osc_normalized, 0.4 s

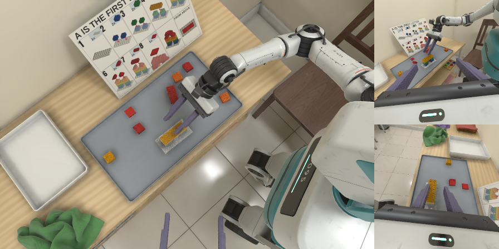R 505 2 107, 27 68 -68, 93 -37 0, 46. L 303 222 243, 41 -82 -41, -89 -46 2, 128. Camera 357 168 1029, 11 -20 -97, -86 -50 0

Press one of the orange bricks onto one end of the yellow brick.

[0.253, -0.498, -0.057, 0.035, -0.015, -0.105, 0.28, 0.000, 0.000, 0.000, 0.000, 0.000, 0.000, -1.00]
